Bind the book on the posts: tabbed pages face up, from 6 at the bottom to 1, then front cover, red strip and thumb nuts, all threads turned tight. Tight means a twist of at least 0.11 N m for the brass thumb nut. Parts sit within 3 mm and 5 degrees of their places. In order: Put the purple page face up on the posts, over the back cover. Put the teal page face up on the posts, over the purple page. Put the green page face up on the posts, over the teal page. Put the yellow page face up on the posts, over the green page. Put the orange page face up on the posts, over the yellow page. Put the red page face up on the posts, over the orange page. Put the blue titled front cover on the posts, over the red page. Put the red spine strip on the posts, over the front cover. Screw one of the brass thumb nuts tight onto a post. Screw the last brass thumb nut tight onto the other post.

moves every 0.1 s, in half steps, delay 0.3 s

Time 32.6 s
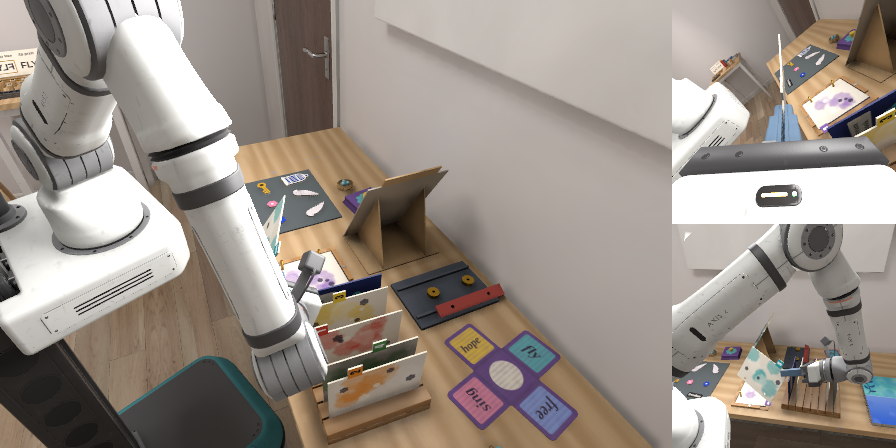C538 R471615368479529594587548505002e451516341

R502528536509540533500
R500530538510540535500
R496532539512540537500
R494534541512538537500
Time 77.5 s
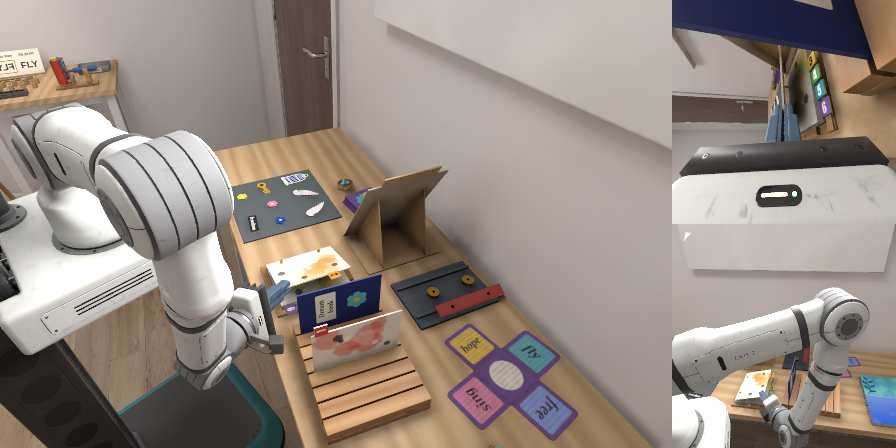C538 R472653392548518586512596473002e459551326

R500504500500502500539
R500504500
hold
hold
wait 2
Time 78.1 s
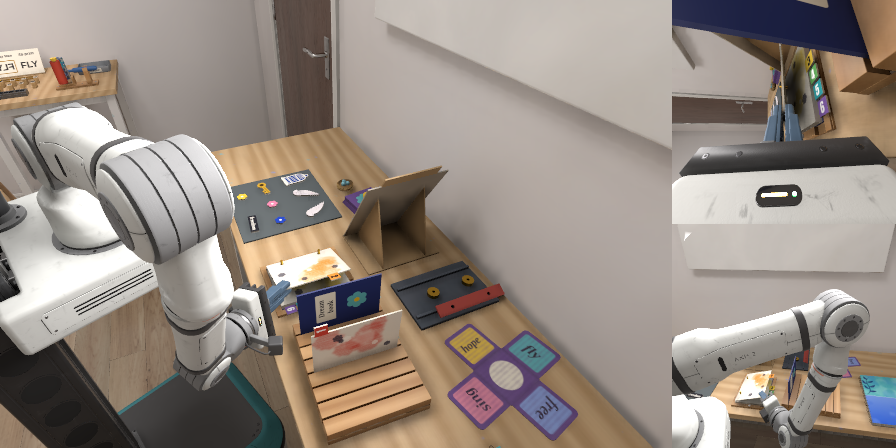C538 R472653392548518586512596473008e459552326

hold
hold
hold
hold
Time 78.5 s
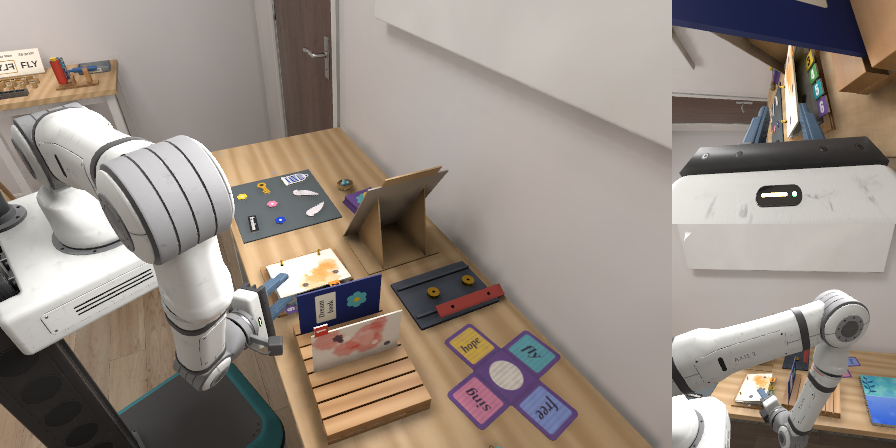C538 R472654392548518586512596473041e459552326

R495498492
R490498485
R483496472
R478492460500500500475
R475478452
R475464452500498498500
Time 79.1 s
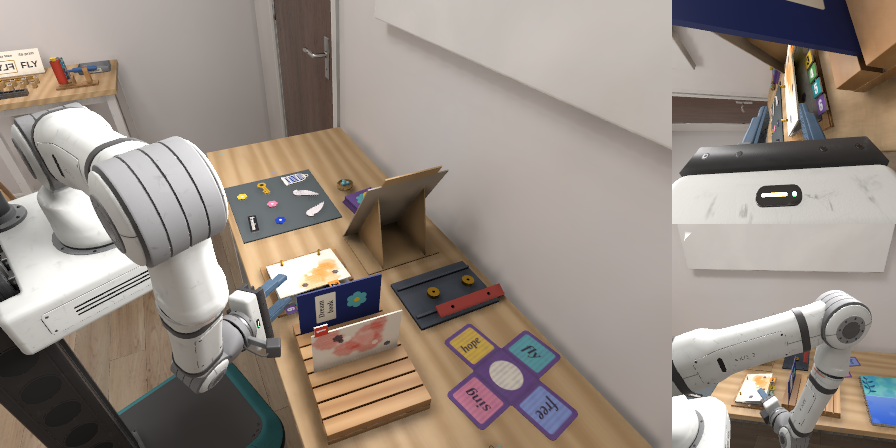C538 R471653390548518586512596473041e457552324

R478454462495488490500
R481450476490478483500
R489456487485468475500
R491464493485462471500
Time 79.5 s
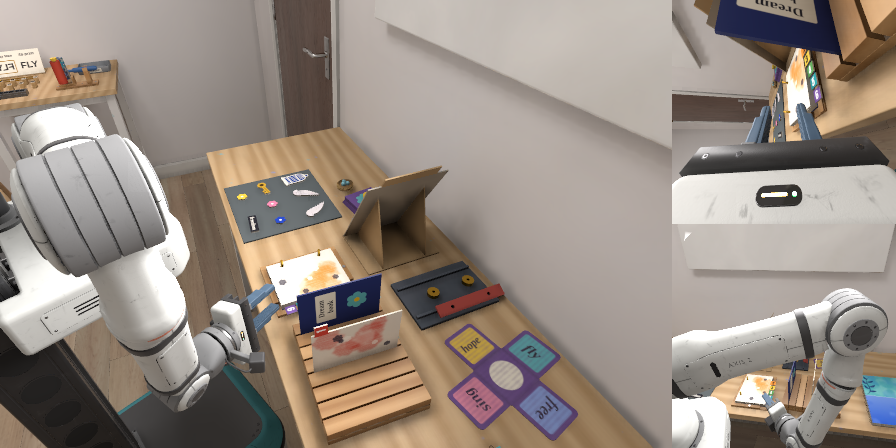C538 R466649380548518586512595473030e447546317

R493468493483458470500
R493470493483458470500
R493470493483460470500
R493472493485460469500
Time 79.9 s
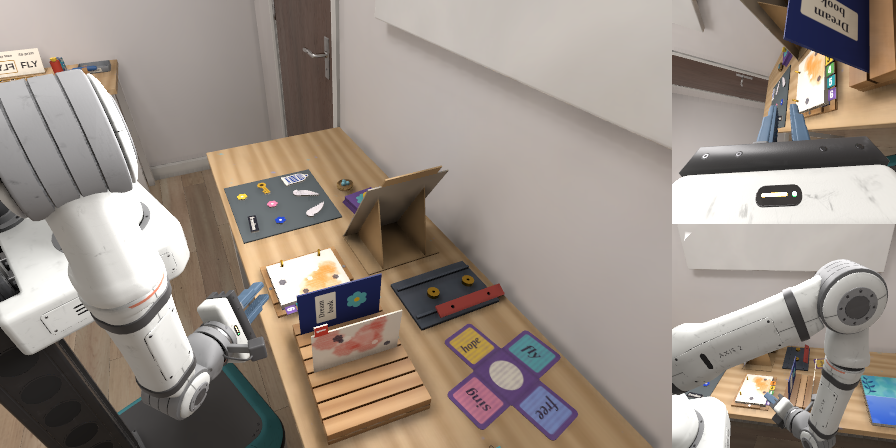C538 R463639376532520593534589469016e445534321

R497472492487458469500
R501474494489456471500
R505476493491456473500
R507476491495454474500
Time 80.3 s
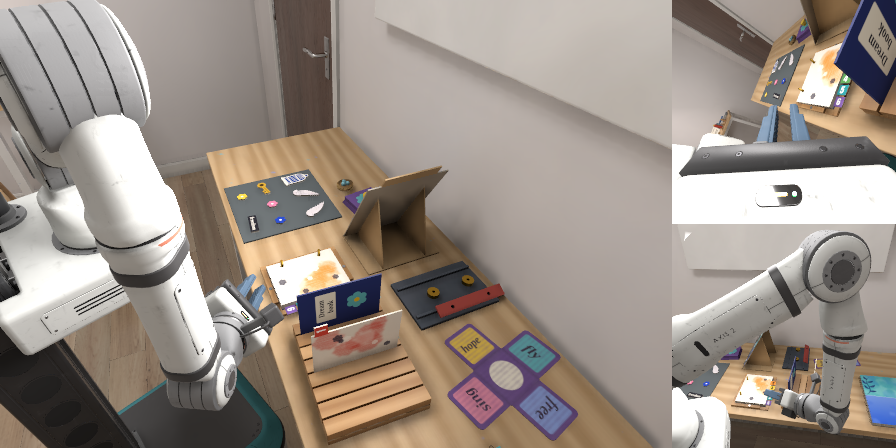C538 R461633375508529596563573473016e447524329

R511476491497454474500
R515480492500452476500
R519482492502452478500
R525486489504452478500
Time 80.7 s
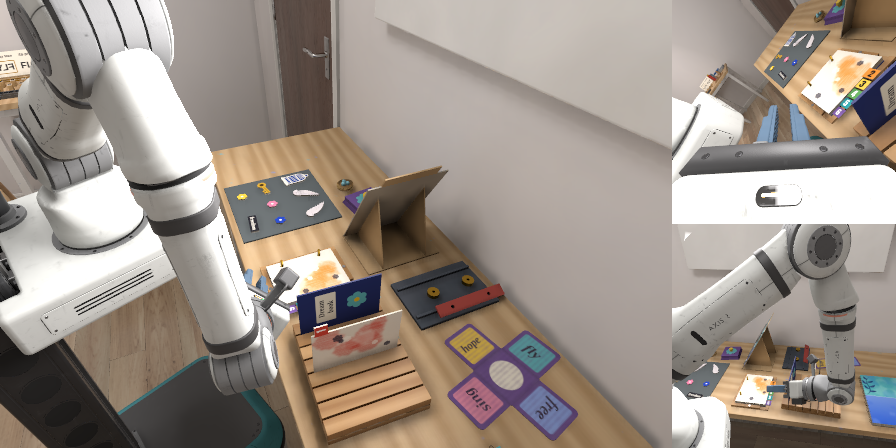C538 R462627373483536592582556494016e451517339

R529490489504452479500
R533492491506450481500
R539496490508450481500
R543498488508450481500
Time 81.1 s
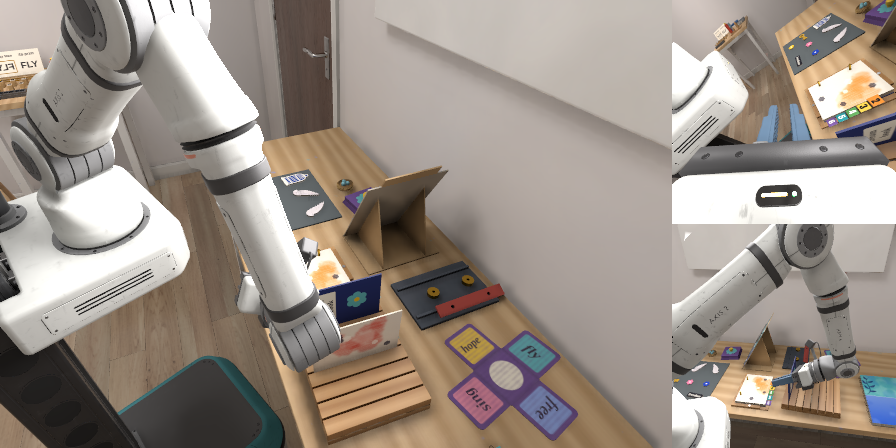C538 R466623371458541581588540525016e456516348

R547500487508450483500
R549500487511450485500
R553498485511450485500
R557496484509450485500
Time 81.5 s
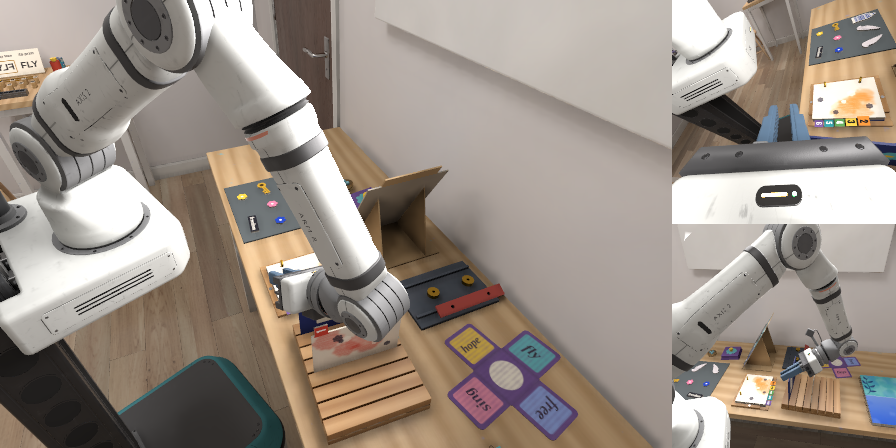C538 R474622369437545563577526559016e464519356

R561494484509450487500
R563492484509450487500
R567490483509448487500
R569490483509448489500
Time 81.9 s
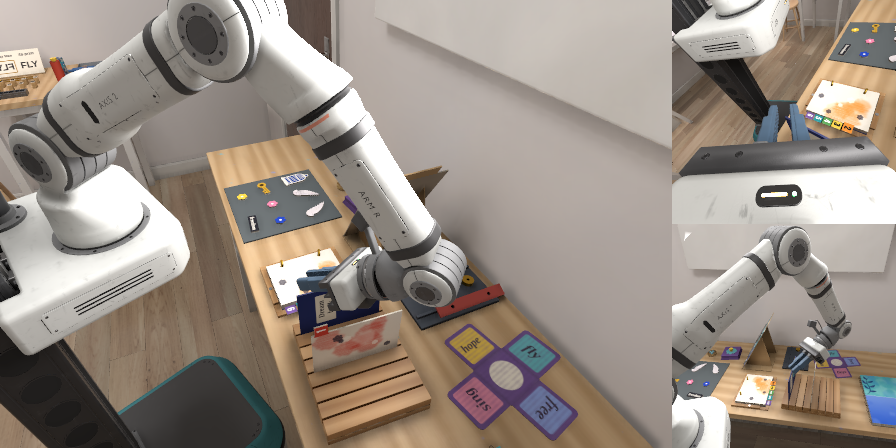C538 R486621366422550539551513585016e471524365

R571490483507448489500
R573490483507448489500
R571490485507450489500
R565492485507454489500
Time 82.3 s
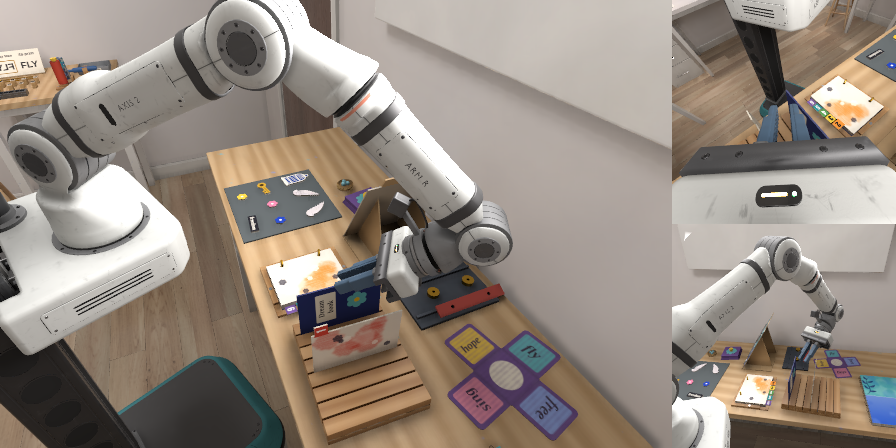C538 R501619362418556511515504599016e477530373

R549494489505464491500
R531496493504478496500
R514498497502490498500
R504500498
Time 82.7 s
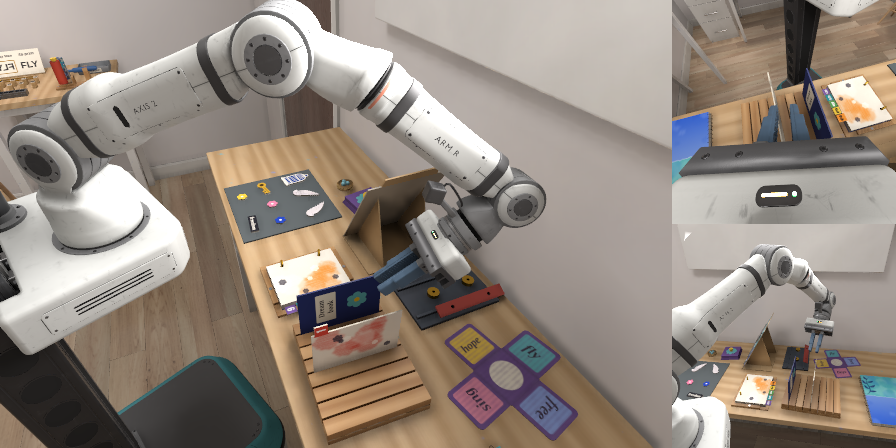C538 R516617359423562484478499598016e481534381

hold
hold
R500506500
R500514500
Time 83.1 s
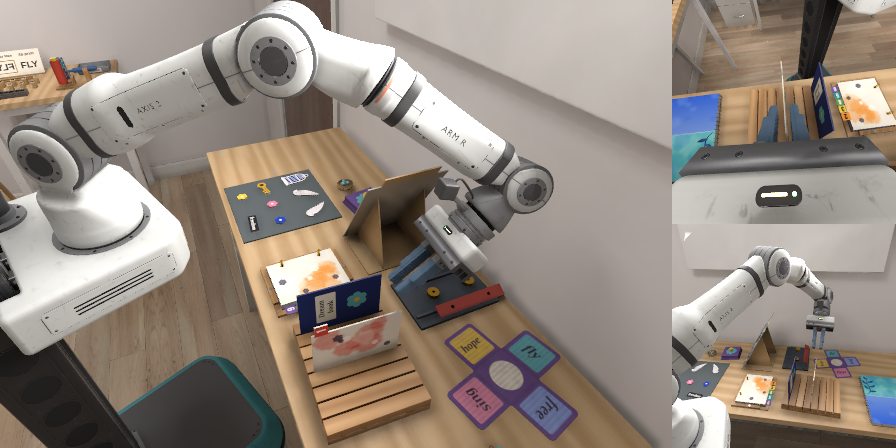C538 R520616358427564477468498595016e481535382

R498528500
R498540500
R500548500
R500552500
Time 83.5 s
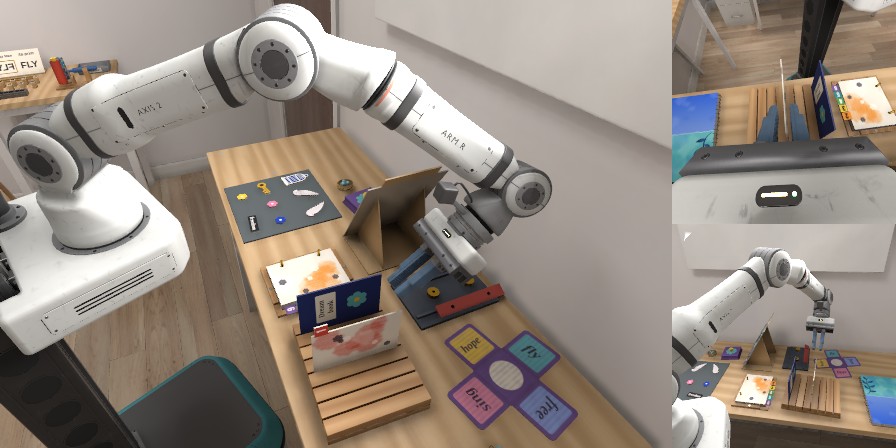C538 R520619358427564477468498595016e482536382

R500550498
R498544498
R498532500
R500520500
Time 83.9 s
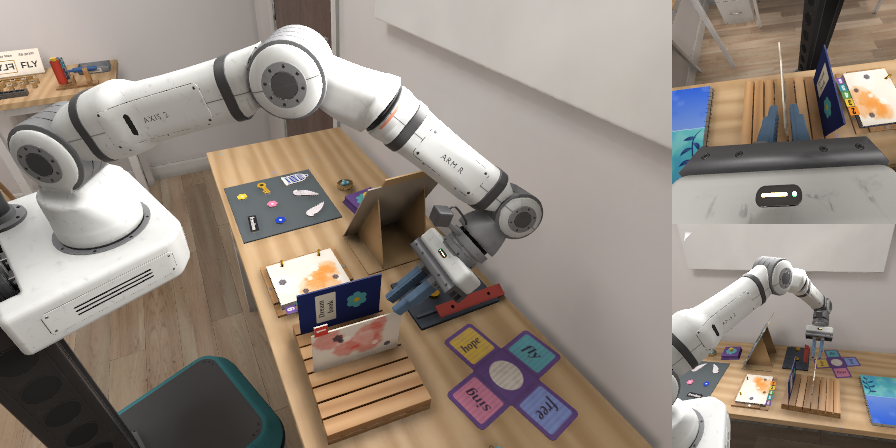C538 R520629358427564477468498595016e484542382

hold
R500502500
R498500500502500500484
hold
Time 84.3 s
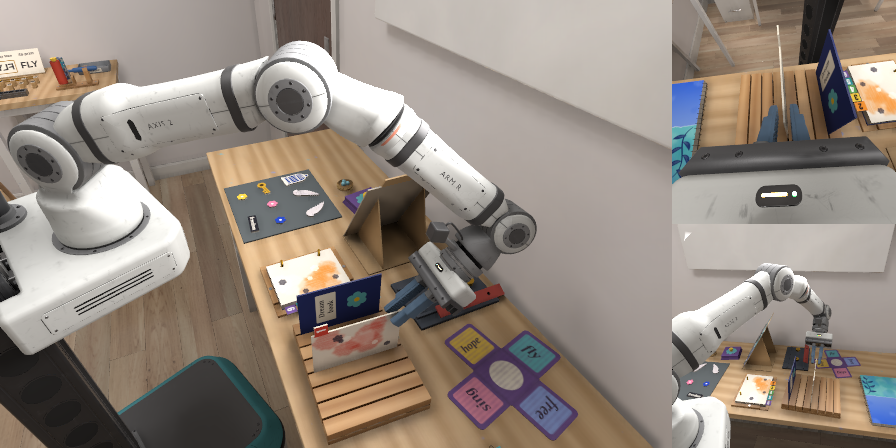C538 R520635358427564477468498595016e485547382

hold
hold
hold
hold
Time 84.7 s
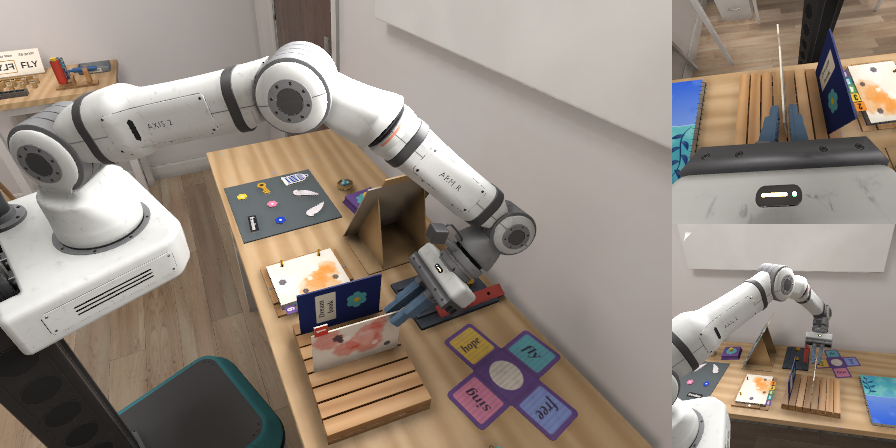C538 R520636358427565478468497595008e485547382

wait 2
R500486500
R500470500
R490450497
R477436492500502502500
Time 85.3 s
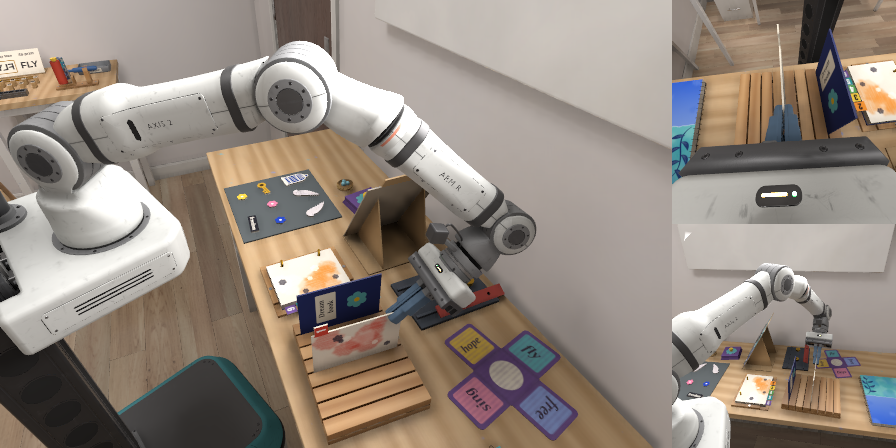C538 R520636358427565478468497595002e485547381

R453438491500512504500
R431454491501526506500
R423472496501538508500
R426486502501548510500
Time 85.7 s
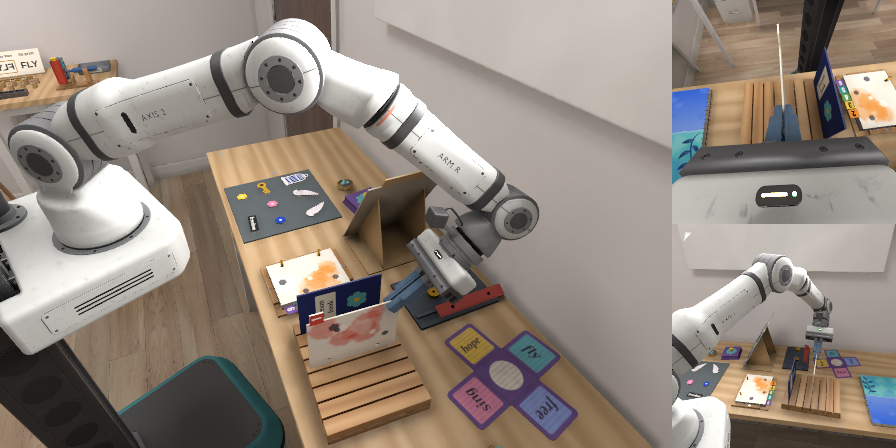C538 R517626357427564478469497595002e482538381

R430492505499552512500
R434490505499554514500
R440490506497552514500
R446490505493550513500
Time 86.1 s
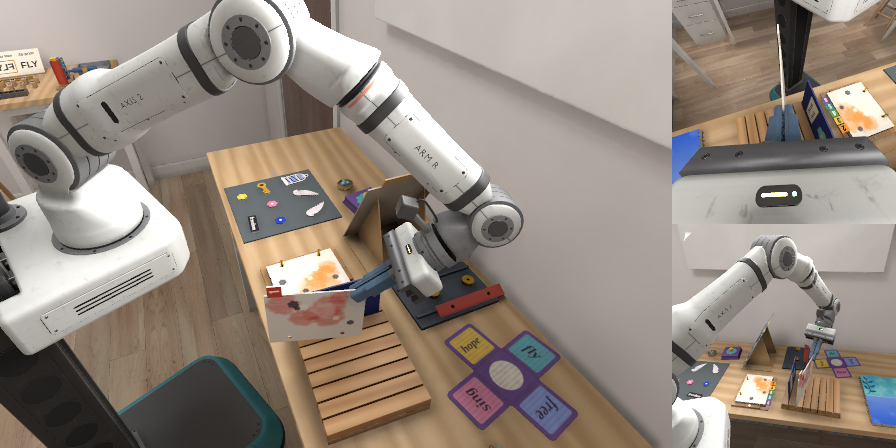C538 R502619356420561499495495600002e476528374

R454488507489550515500
R459488508488550517500
R463488508486548518500
R467488507486548518500
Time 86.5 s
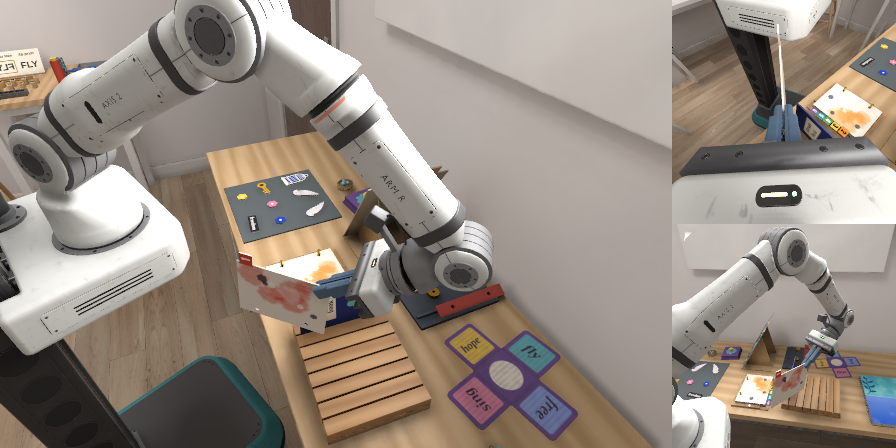C538 R489617357420553529534500594002e471524364

R469490509488548519500
R471492511488548521500
R473494515490546523500
R478496518492546523500
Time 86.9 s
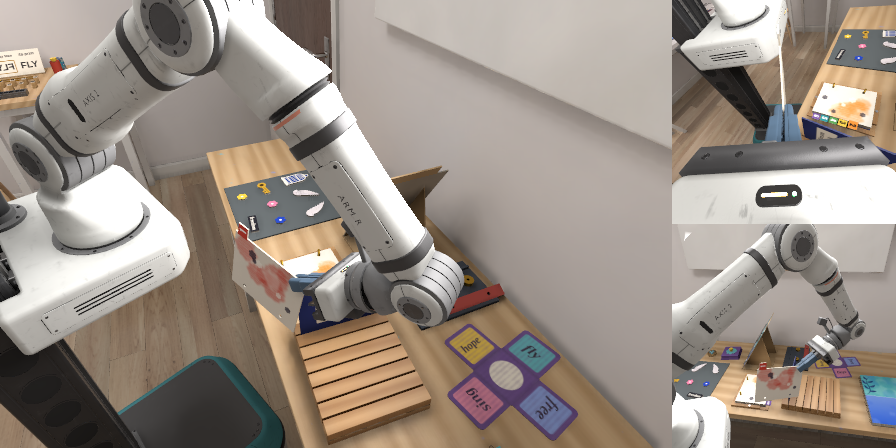C538 R481615359429548552565515575002e465519357

R482500520494546525500
R484502522495544527500
R487504525497544528500
R491506529499544528500
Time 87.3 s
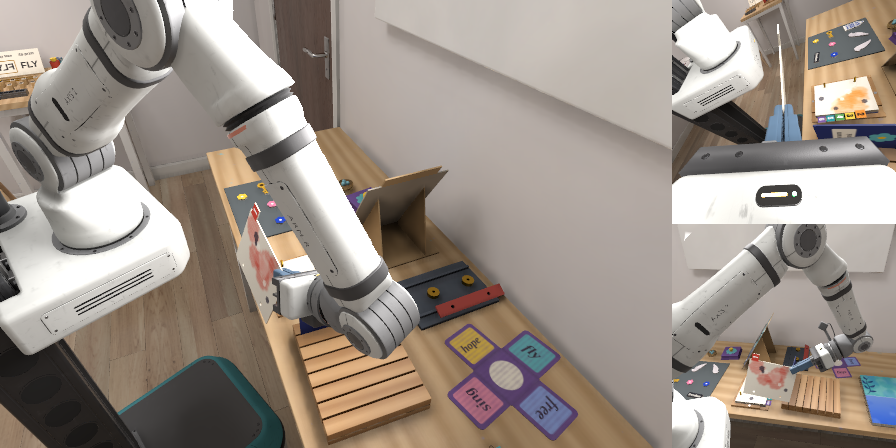C538 R475613362444541572583532546002e459516351

R493510529501544528500
R493512529501544530500
R495516531503544530500
R497520532505544530500
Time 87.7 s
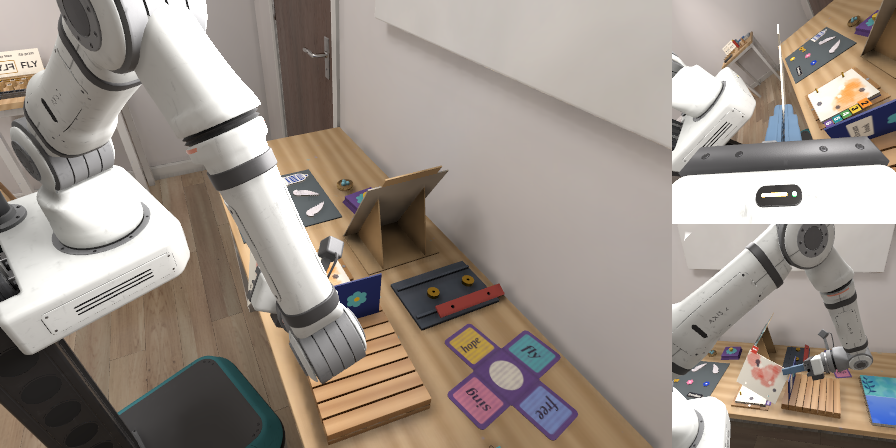C538 R472614367463534587585551516002e455515346

R499524532505544530500
R499526532505544530500
R499530534507542529500
R502534536509542531500
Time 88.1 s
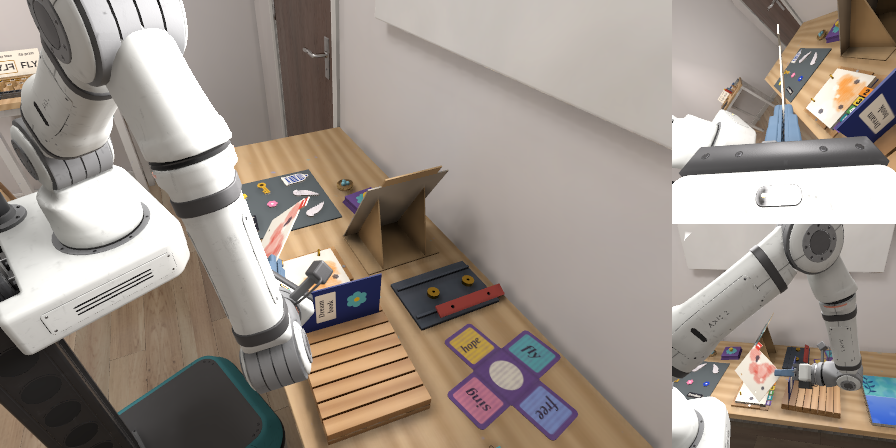C538 R471618374487526596572569491002e452517341

R504538538511542531500
R504542538511542529500
R504542536511542529500
R503544532511540527500
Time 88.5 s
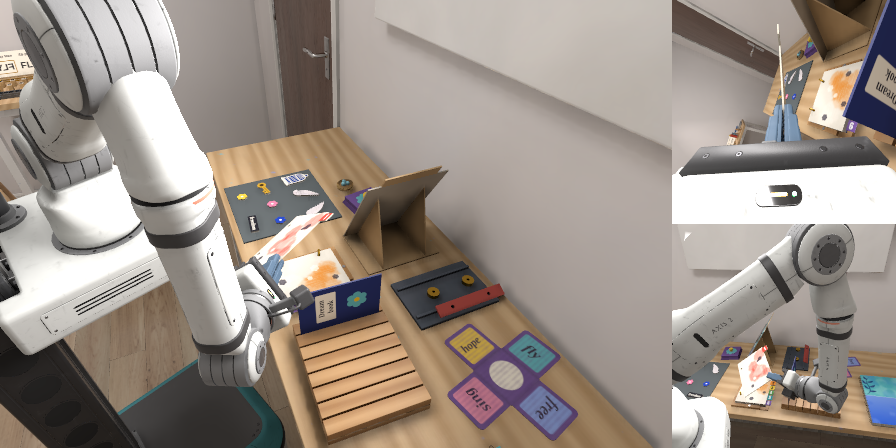C538 R471625381514520597549584475002e451521336

R503550526508530521500
R502554516505520514500
R501544508503510508500
R500532502
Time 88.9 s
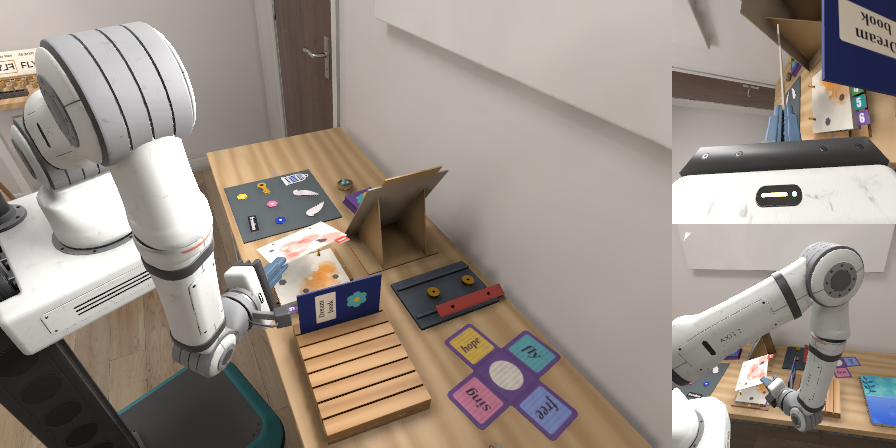C538 R472634389540518590521594472002e454531331

R500516500
R500506500
hold
hold
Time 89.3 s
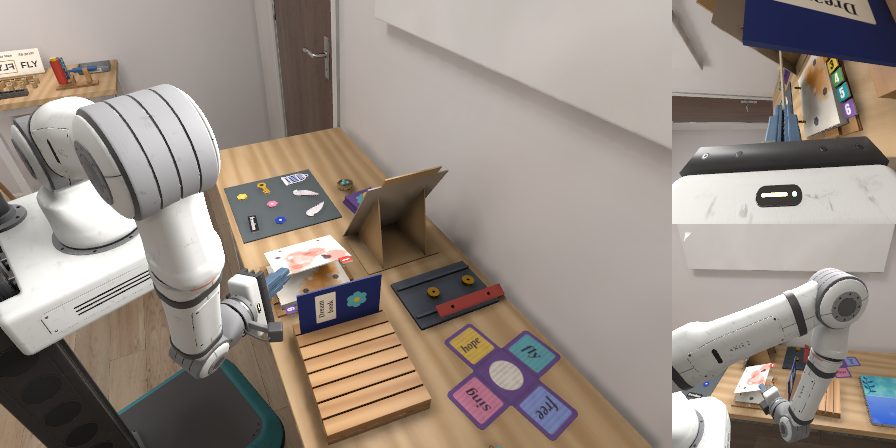C538 R472644391547518586511596474002e457542328

R500504500500500498500
R500510500
R498516500
R498520502500502500500
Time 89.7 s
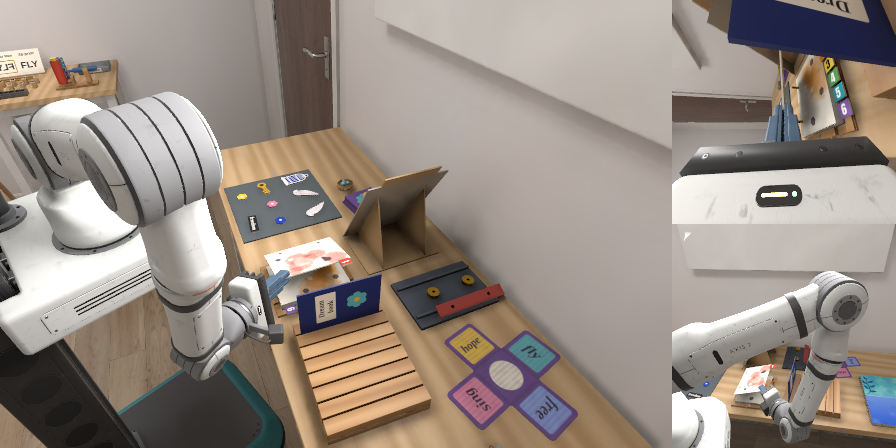C538 R472645391547518586512596473002e458543328

R498520502
R500516500
R500514500
R500512500
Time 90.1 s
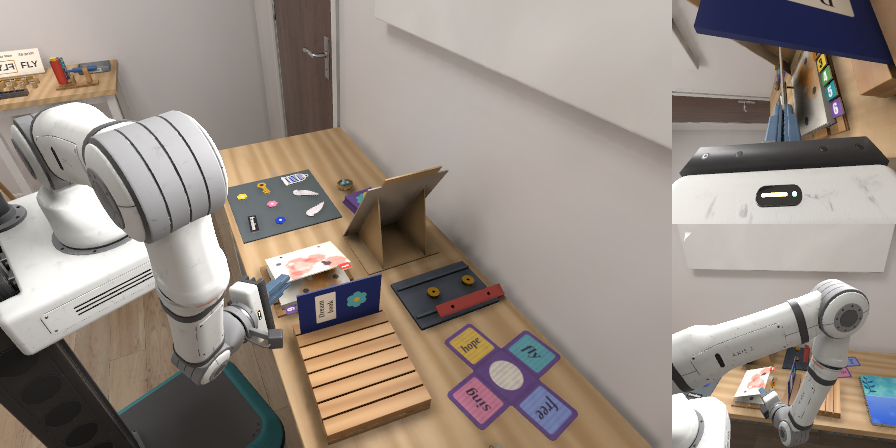C538 R472649392548518586512596473002e458547327

R500510500
R500506500
hold
hold
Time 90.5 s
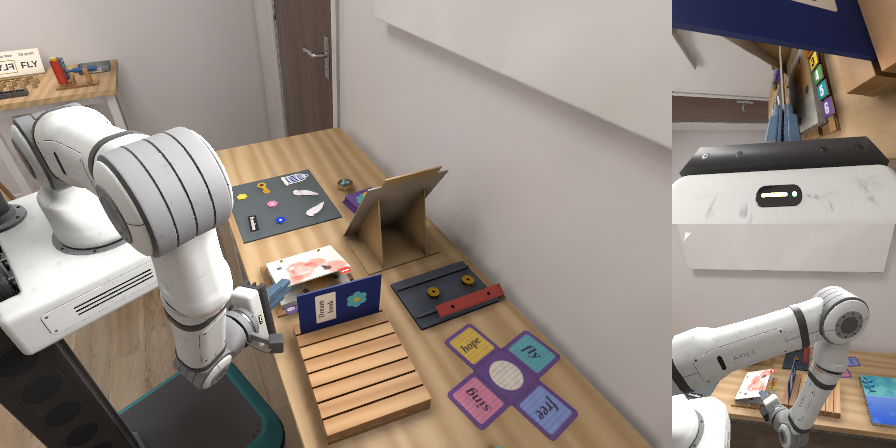C538 R472652392548518586512596473002e459550326

R500500500500500498539
hold
hold
hold
hold
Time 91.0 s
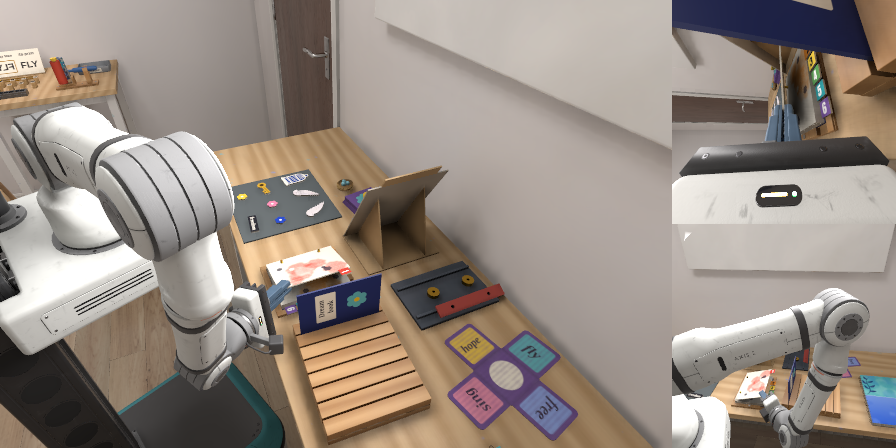C538 R472653392548518586513596473002e459551326

hold
hold
hold
hold
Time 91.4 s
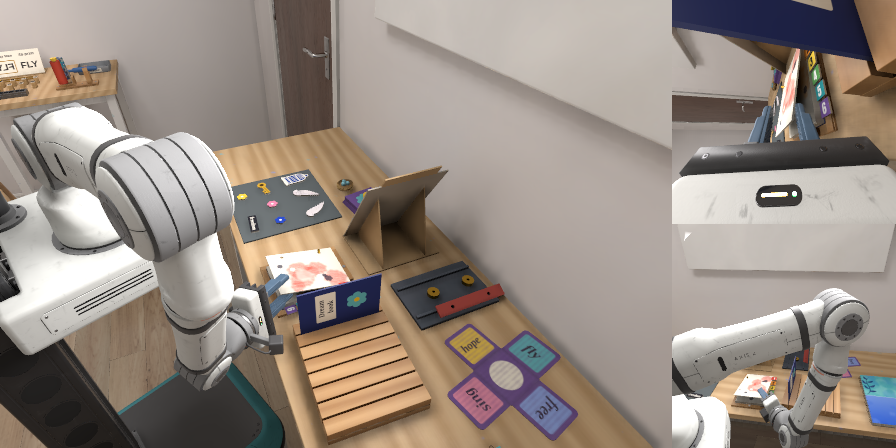C538 R472653392548518586513595473035e459552326

hold
R497498492
R492498485
R483496472
R478492460500500500475
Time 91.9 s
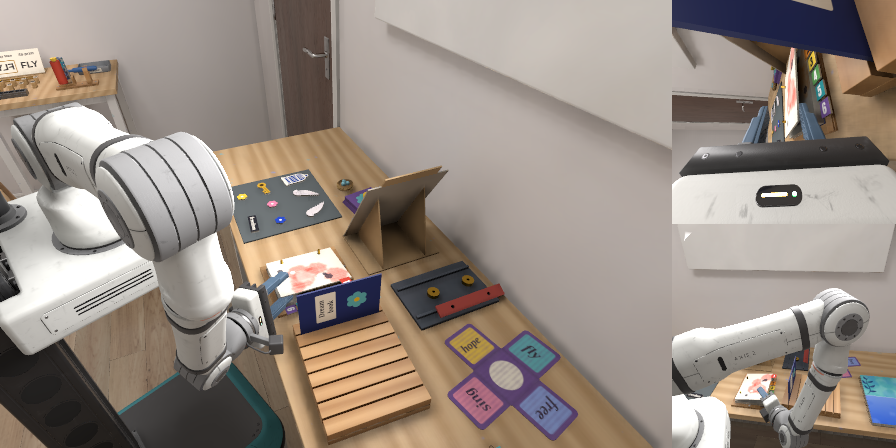C538 R472653391548518586513595473041e459552326

R475476456
R478460460498498500500
R489450475495486490500
R499450490492474481500
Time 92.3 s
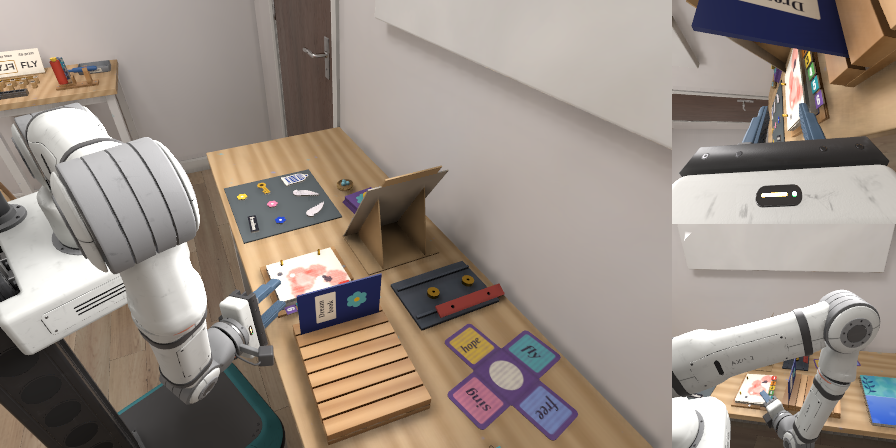C538 R468651384548518586513595473040e453550321

R506456499489464473500
R508462501487460469500
R508466501487458469500
R508468501487458469500
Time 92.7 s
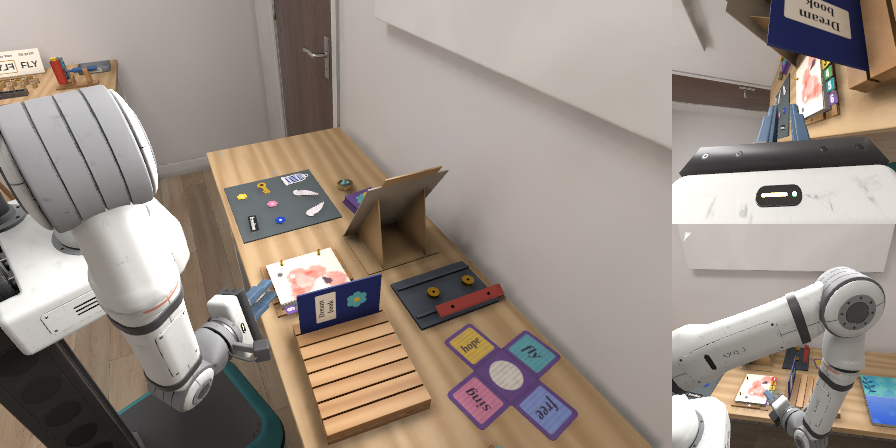C538 R466641380538518591525592471016e447538321

R510470499487458469500
R512470499487458469500
R514474497489458471500
R518476494489456471500
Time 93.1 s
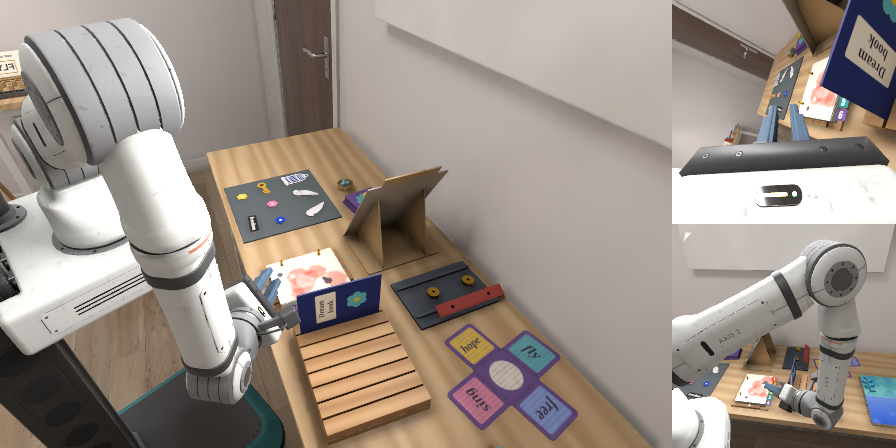C538 R468633380512522597555580475016e452529330

R519478494491456471500
R521478494491456471500
R523480492491454473500
R527484491493454475500
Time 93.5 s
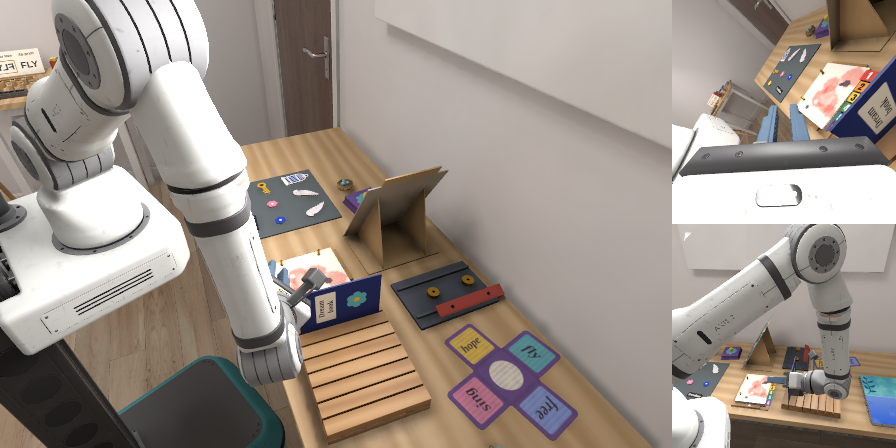C538 R471627379487531594577563490016e456521341

R529486491495454474500
R529486491495454474500
R531488493498452476500
R534490495498452478500
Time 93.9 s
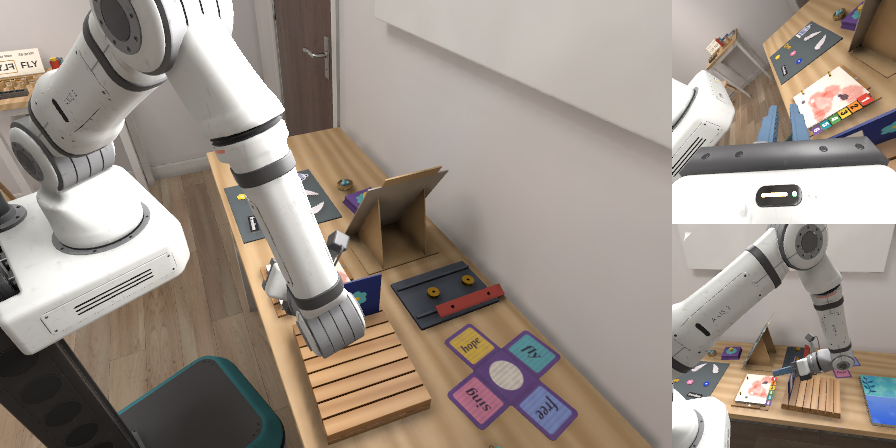C538 R477623378463542583587546516016e460517351

R534492495500452480500
R534494497502452480500
R536494496504450481500
R538494498504450483500
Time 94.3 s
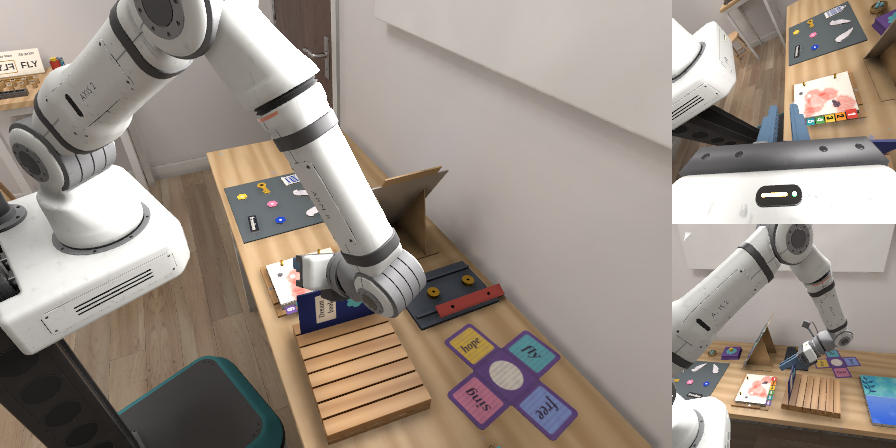C538 R484621376444552565583531546016e464516360

R538496500505450485500
R536496500505448487500
R536494500507448489500
R536494502507448491500
